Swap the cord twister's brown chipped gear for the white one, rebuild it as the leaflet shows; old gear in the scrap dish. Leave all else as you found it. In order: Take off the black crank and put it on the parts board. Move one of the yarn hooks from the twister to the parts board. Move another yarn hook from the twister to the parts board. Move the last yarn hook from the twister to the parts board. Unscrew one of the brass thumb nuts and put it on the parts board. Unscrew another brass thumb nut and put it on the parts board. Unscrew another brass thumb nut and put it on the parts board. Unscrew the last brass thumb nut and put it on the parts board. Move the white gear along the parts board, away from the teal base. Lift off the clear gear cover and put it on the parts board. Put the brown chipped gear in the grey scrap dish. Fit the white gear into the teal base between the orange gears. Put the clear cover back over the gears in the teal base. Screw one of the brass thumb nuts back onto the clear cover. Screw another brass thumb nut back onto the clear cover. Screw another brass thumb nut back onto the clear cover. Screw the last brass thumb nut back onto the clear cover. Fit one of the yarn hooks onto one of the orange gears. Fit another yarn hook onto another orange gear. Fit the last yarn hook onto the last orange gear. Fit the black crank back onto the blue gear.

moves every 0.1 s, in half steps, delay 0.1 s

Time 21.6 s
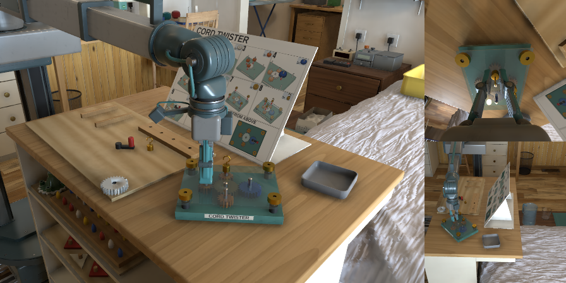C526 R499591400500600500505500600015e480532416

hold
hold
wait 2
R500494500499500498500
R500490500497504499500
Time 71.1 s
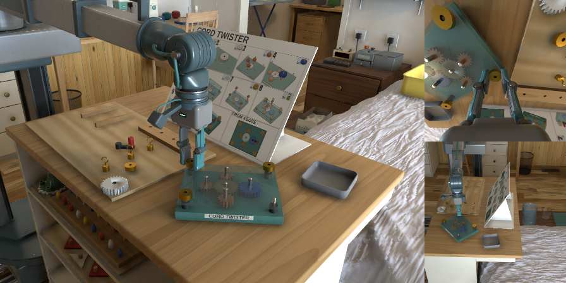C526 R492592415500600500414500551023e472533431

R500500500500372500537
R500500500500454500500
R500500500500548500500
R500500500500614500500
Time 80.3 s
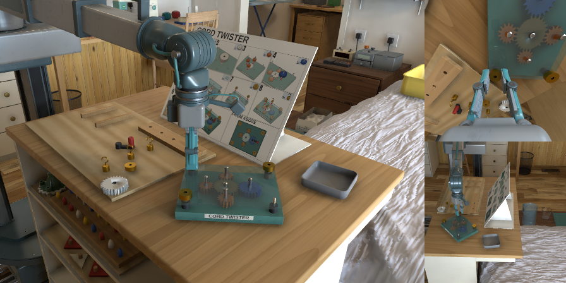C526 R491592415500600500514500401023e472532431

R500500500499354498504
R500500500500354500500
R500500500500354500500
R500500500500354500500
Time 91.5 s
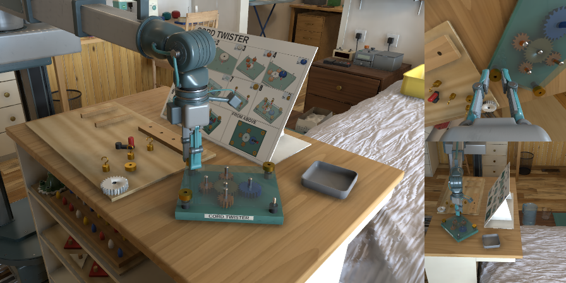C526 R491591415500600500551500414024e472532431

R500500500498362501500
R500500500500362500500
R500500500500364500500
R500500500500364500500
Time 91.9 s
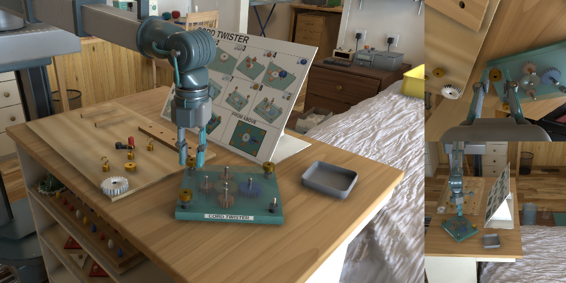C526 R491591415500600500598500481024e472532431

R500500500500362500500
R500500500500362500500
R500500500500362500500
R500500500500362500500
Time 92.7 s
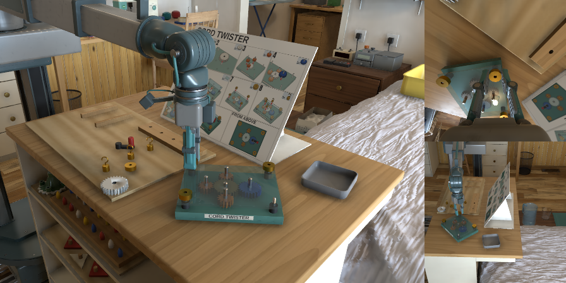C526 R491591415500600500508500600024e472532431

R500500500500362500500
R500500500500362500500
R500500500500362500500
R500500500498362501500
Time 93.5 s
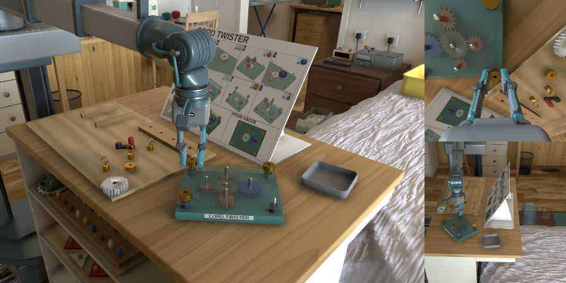C526 R492591415500600500400500495023e472532431

R500494500500454500500
hold
hold
hold
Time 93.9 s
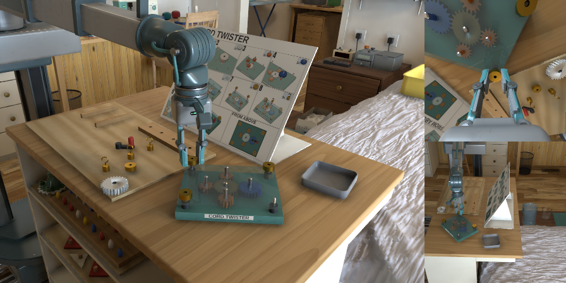C526 R491591415500600500406500466023e472531431

R497478503500512500500
R490458508500528500500
R479456518500562500500
R470472528500594500500
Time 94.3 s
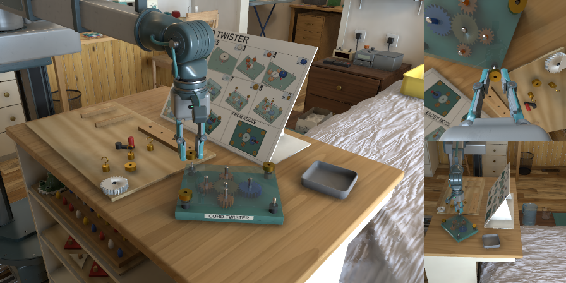C526 R491586416501600500403500476023e471529432

R461490535502616499500
R460498536502622499500
R458502536500624500500
R457504534500626500500
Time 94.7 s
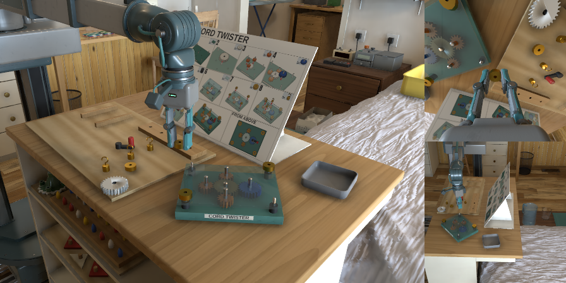C526 R484584422501600500410501544023e465526437

R458504536500626500500
R458502536502626499500
R458504536503626501500
R460508536503626501500
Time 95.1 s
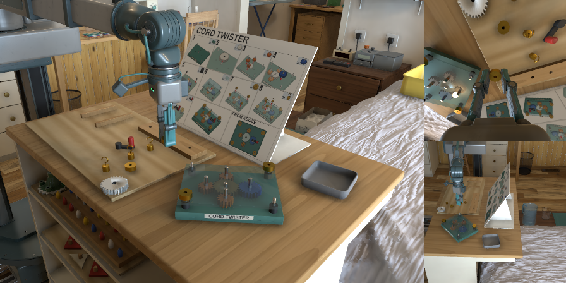C526 R476585428501600499467501594023e457526443

R460520536501626502500
R461536533500620500500
R471556525500590500500
R482570515500554500500
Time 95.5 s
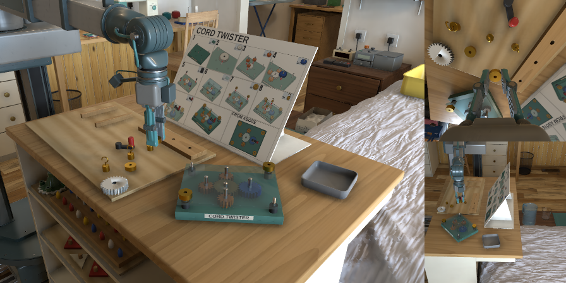C526 R469589434500600500540500592023e450529449

R492564507500524500500
R496546501500510500515
R498524501
hold
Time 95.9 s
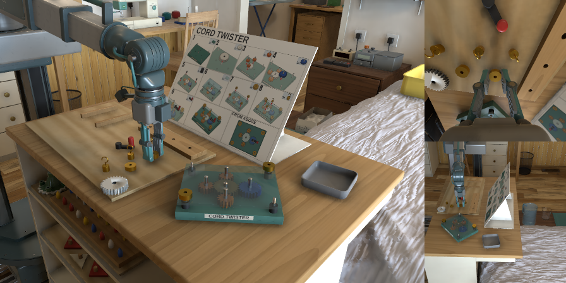C526 R467599436500600500555500584023e448538451

hold
hold
hold
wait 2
R500472500
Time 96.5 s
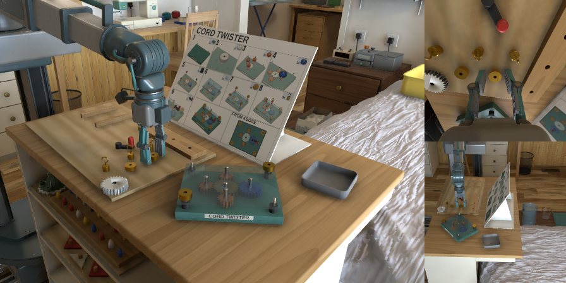C526 R467600436500600500555500584038e448539451

R503444497500506500500
R510426480500538500500
R519428457500576500500
R527452439500608500500
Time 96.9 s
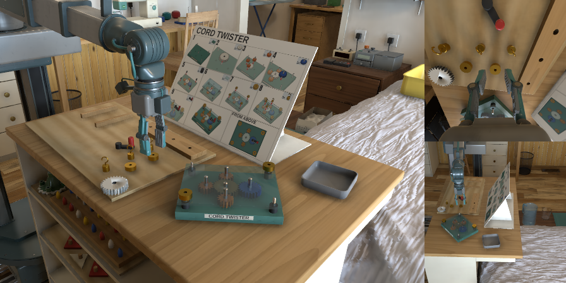C526 R468592435500600500561500580038e448533450

R532476429500626500500
R535492426500634500500
R535496424500636500500
R535498424500638500500
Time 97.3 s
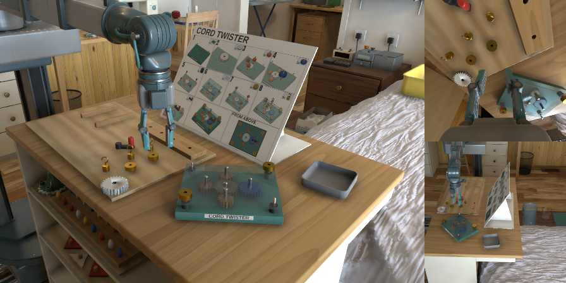C526 R473586423500600500598500520038e454527439

R535498424500638500500
R535498424500638500500
R535498424500638500500
R535498424498638501500
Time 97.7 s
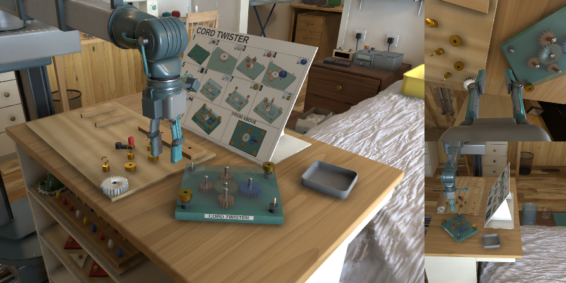C526 R479586410500600501580501440038e461527426

R535498424498638501500
R535498424498638501500
R533498427499634498500
R529498439499614498500
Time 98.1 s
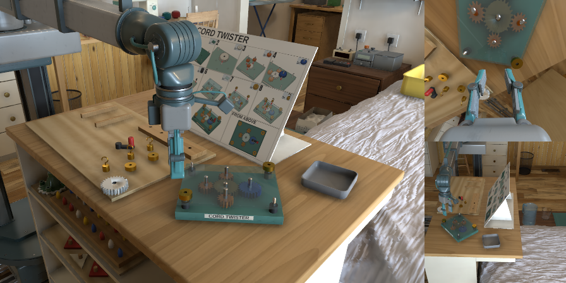C526 R486585396499600500507500400038e468527413

R521498452500588500500
R513498472500554500500
hold
R501500497
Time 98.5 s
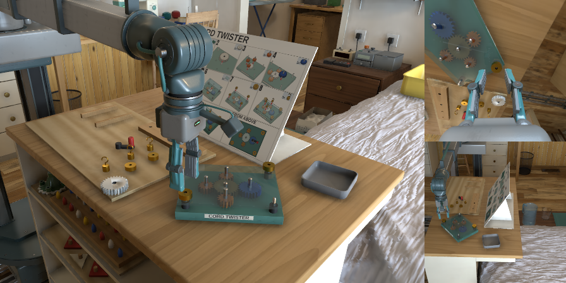C526 R490585387500600501451500413038e472526404

hold
hold
R500518500
R500532500
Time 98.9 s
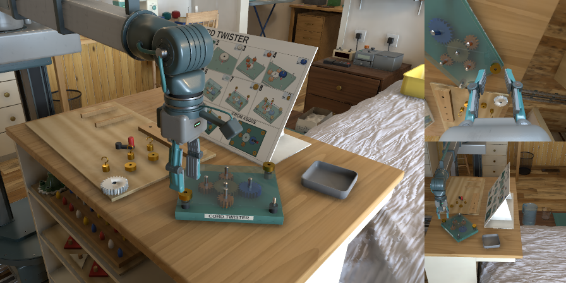C526 R490585386500600500448500415038e472526404

R500540500
R500536500
R500524500
hold
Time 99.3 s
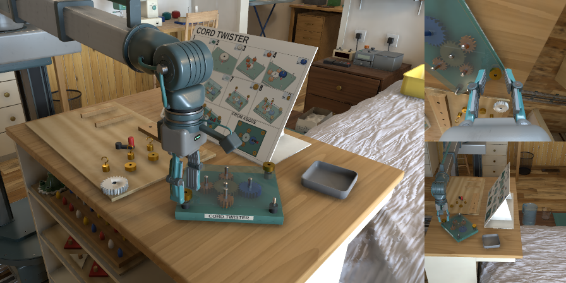C526 R490591386500600500448500415038e472532404

hold
hold
R500500500498500501462
hold
hold
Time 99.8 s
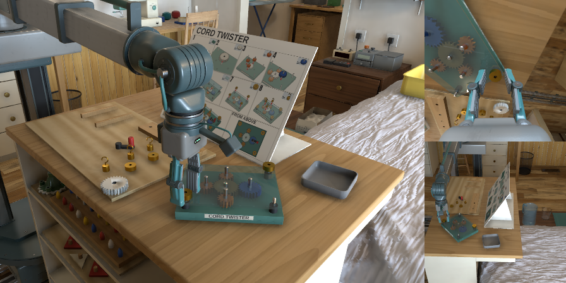C526 R490592386500600500448500415038e472533404

hold
hold
hold
hold
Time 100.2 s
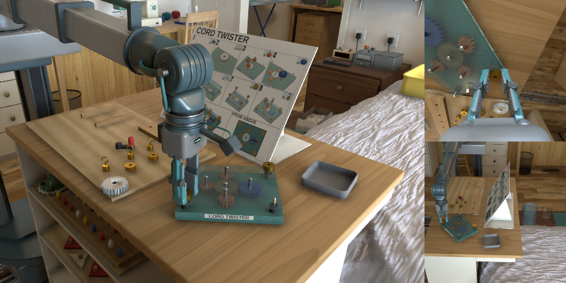C526 R490592386500600500448500415024e472533404

hold
hold
hold
R500500500500452500500
R500500500500402500500
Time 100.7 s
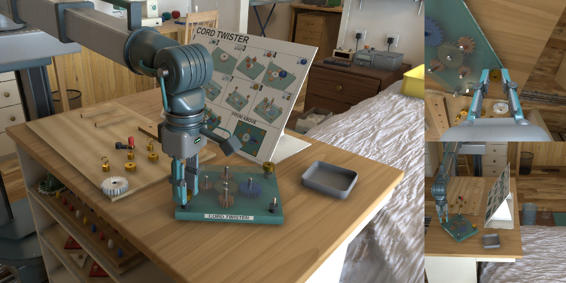C526 R490592386500600500448500414023e472533404

R500500500500366500500
R500500500500356500500
R500500500500354500500
R500500500500354500504
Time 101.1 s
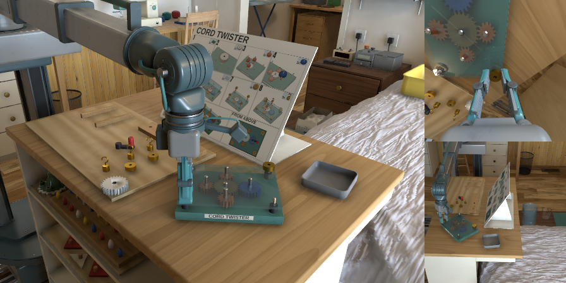C526 R490592386500600499515499401023e472533404

R500500500501354502500
R500500500501354502500
R500500500500354500500
R500500500500354500500
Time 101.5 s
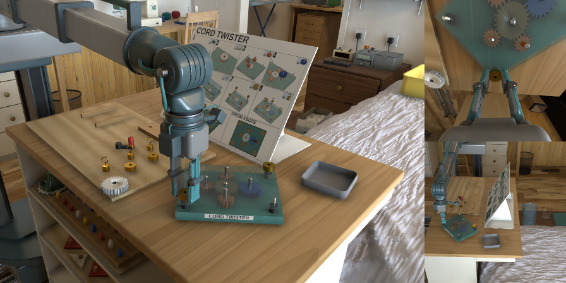C526 R490592386500600500586500450023e472533404

R500500500500354500500
R500500500500354500500
R500500500500356500500
R500500500500356500500
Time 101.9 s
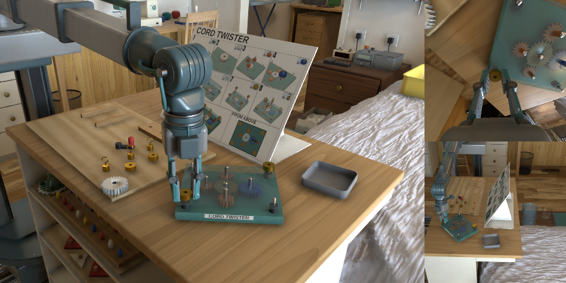C526 R490592386500600500593500536023e472533404

R500500500500354500500
R500500500500354500500
R500500500500354500500
R500500500500354500500
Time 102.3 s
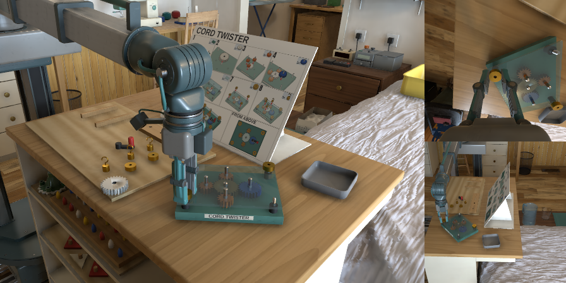C526 R490592386500600500530500595023e472533404

R500500500500354500500
R500500500500354500500
R500500500500354500500
R500500500500354500500
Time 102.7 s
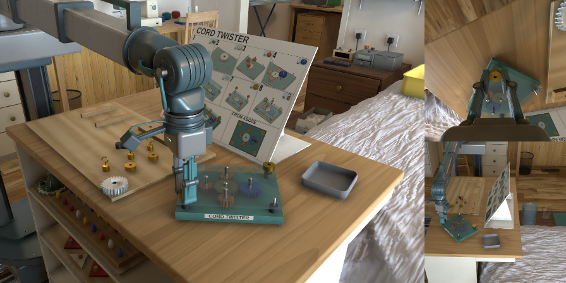C526 R490592386500600500444500583023e472533404

R500500500500354500500
R500500500500370500537
R500500500500454500500
R500500500500548500500
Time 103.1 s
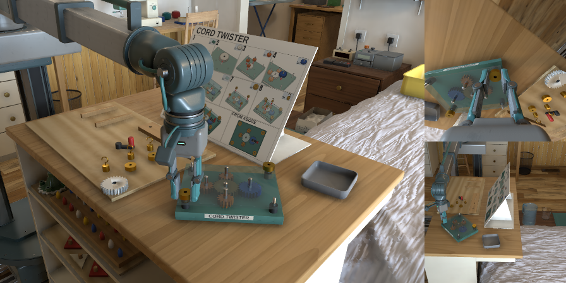C526 R490592386500600500401500510024e473533404

R500500500500614500500
R500500500500640500500
R500500500500646500500
R500500500500646500500
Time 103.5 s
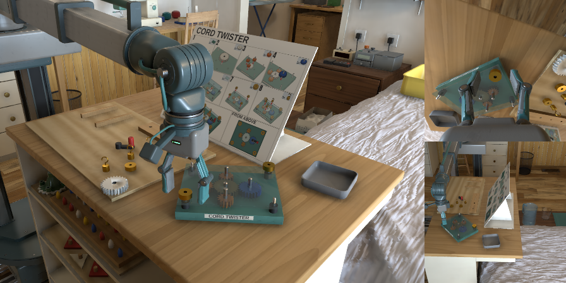C526 R490592386500600500416500554060e472533404

R500500500500646500500
R500500500500646500500
R500500500500646500500
R500500500500644500500
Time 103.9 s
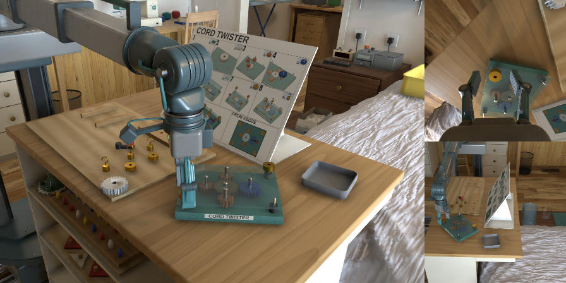C526 R490592386500600500491500600060e472533404

R500500500500644500500
R500500500500646500500
R500500500500646500500
R500500500500646500500
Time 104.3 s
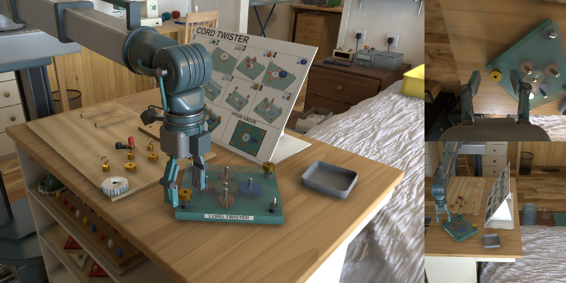C526 R490592386500600500572500570060e472533404

R500500500500646500500
R500500500500646500500
R500500500500644500500
R500500500500644500500
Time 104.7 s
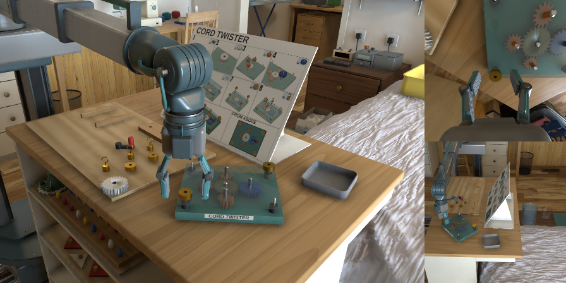C526 R490592386500600500599500487060e472533404

R500500500500646500500
R500500500500646500500
R500500500500646500500
R500500500500646500460
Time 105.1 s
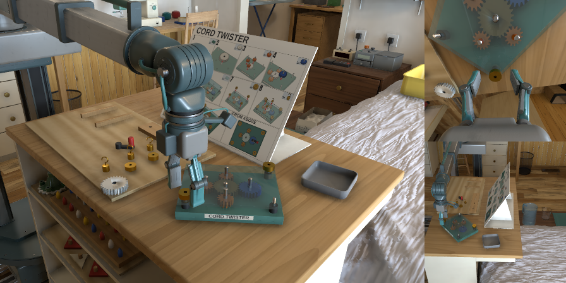C526 R490592386500600500561500421060e473533404

R500500500499646498460
R500500500499636498460
R500500500500596500460
R500500500500548500460
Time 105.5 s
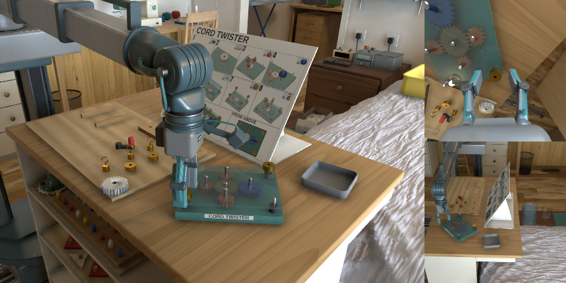C526 R490592386500600500467500406049e472533404

R500500500500516500464
hold
hold
hold
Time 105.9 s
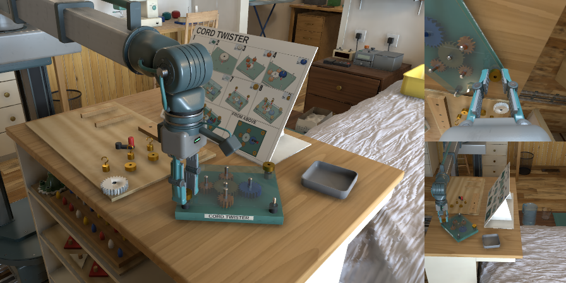C526 R490592386500600500447500415025e472533404

hold
R500500500500450500500
R500500500500400500500
R500500500500364500500
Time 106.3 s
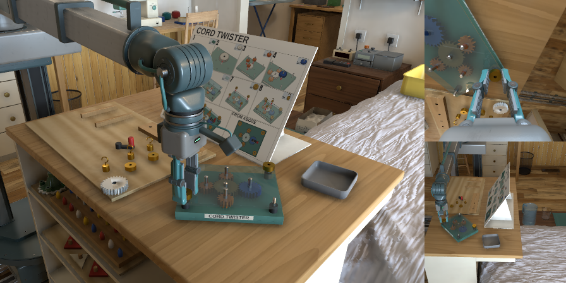C526 R490592386500600500454500411025e472533404

R500500500500356500500
R500500500500354500500
R500500500500354500504
R500500500500354500500
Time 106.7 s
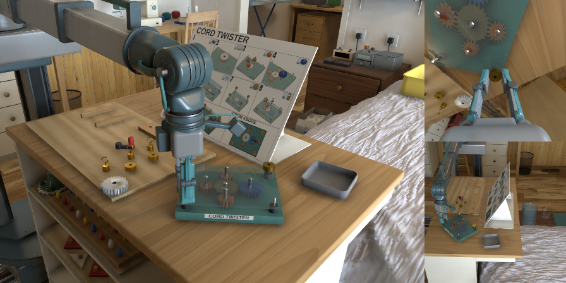C526 R490592386500600500526500403025e472533404

R500500500500354500500
R500500500500354500500
R500500500500356500500
R500500500500356500500
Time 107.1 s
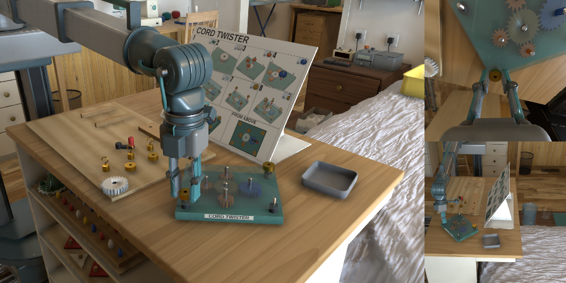C526 R490592386500600500596500470025e472533404

R500500500500354500500
R500500500500354500500
R500500500500354500500
R500500500500354500500
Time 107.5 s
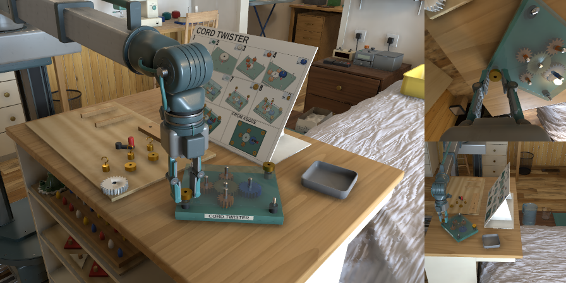C526 R490592386500600500583500556025e472533404

R500500500500354500500
R500500500500354500500
R500500500500354500500
R500500500500354500500
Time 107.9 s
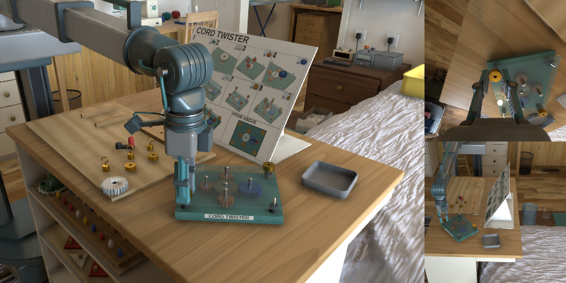C526 R490592386500600500508500600025e472533404

R500500500500354500500
R500500500500354500500
R500500500500354500500
R500500500500354500500
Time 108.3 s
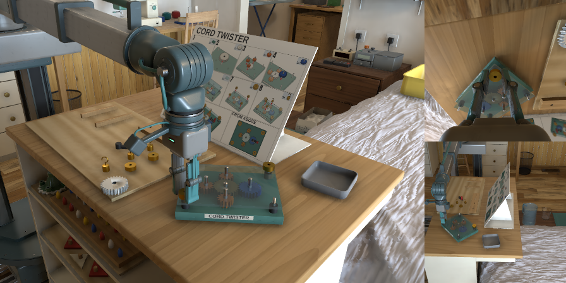C526 R490592386500600500427500568025e472533404

R500500500500370500535
R500500500500454500500
R500500500500548500500
R500500500500616500500
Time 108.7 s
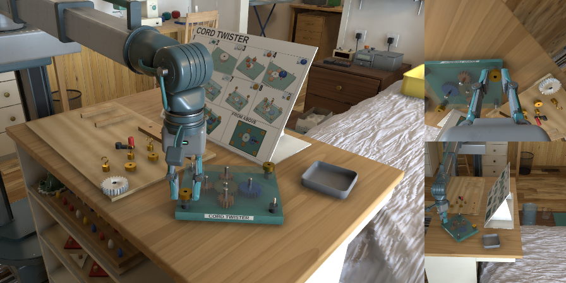C526 R490592386500600500400500504029e472533404

R500500500500640500500
R500500500500644500500
R500500500500644500500
R500500500500646500500
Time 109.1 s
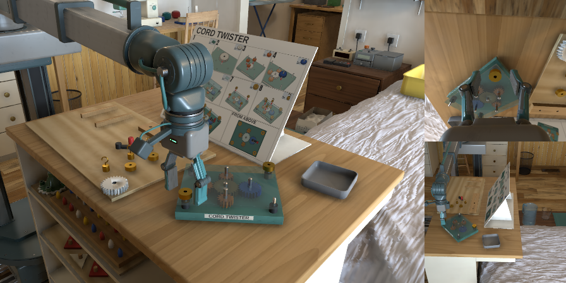C526 R490592386500600500430500572060e472533404

R500500500500646500500
R500500500500646500500
R500500500500646500500
R500500500500646500500
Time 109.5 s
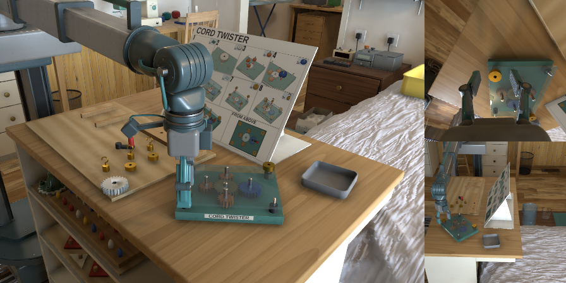C526 R490592386500600500513500599060e472533404

R500500500500646500500
R500500500500644500500
R500500500499644498500
R500500500499646498500
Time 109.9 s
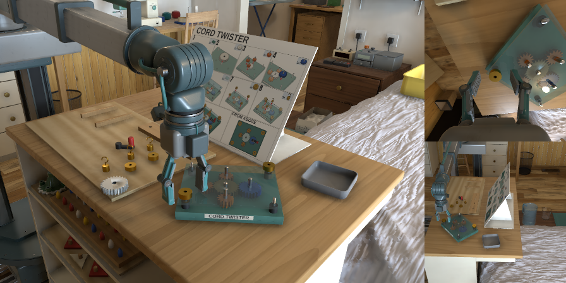C526 R490592386500600500585500552060e472533404

R500500500500646500500
R500500500500646500500
R500500500500646500500
R500500500500646500500
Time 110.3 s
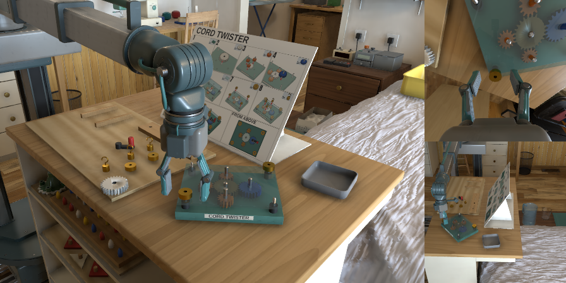C526 R490592386500600500594500466060e472533404

R500500500500646500500
R500500500500644500500
R500500500499644498460
R500500500499646498460
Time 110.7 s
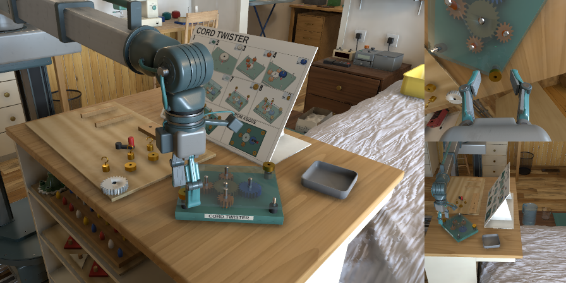C526 R490592386500600500532500405060e473533404

R500500500500638500460
R500500500500596500460
R500500500500548500460
R500500500500516500470
